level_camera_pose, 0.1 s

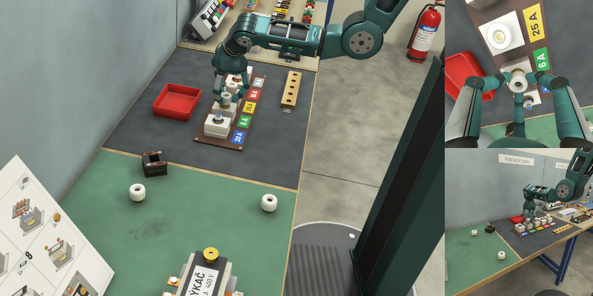R 63 669 1072, 0 100 0, 46 0 -89, 30, tips 0 -24 152, 19 11 151, -20 11 151. Base. Camera 749, 5 62 78, 100 -8 0
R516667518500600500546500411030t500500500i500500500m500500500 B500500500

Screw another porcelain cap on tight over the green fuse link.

R516667518500600500521500402015t500507497i491495496m512495495
